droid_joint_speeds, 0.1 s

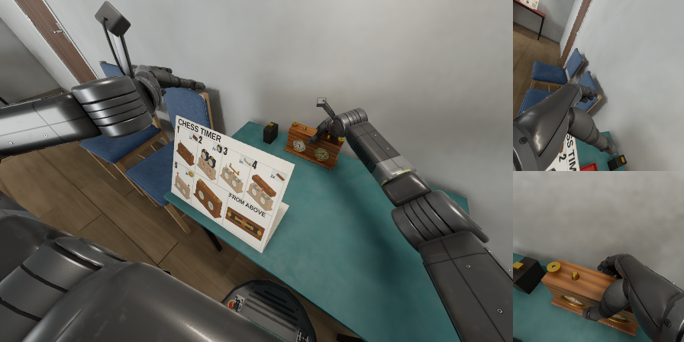R joints 74 1 -59 44 41 -50 63, 721 44 890, 11 49 -87, 98 -21 0, 84, tips 15 -3 124, 21 97 125, 4 96 125, -12 97 122, -26 95 107. L joints 5 97 19 144 36 -86 158, 437 378 1175, 92 -17 -34, -20 -98 -4, 96, tips 15 12 123, 21 -106 124, 4 -106 125, -13 -107 122, -28 -104 102. Torso joints 261. Base. Camera 99 34 1346, 59 27 -76, 39 -92 -2

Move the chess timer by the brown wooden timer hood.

[0.00, 0.00, 0.00, 0.00, 0.00, 0.00, 0.00, 0.12, 0.000, 0.000, 0.000, 0.000, 0.000, 0.000, 0.000, 0.000, 0.000, 0.000, 0.000, 0.000, -0.009, -0.002, -0.001, 0.00, 0.00, 0.00, 0.00, 0.00, 0.00, 0.00, 0.00, 0.000, 0.000, 0.000, 0.000, 0.000, 0.000, 0.000, 0.000, 0.000, 0.000, 0.000, 0.000, 0.000, 0.000, 0.000, 0.000, 0.000, 0.000, 0.00]
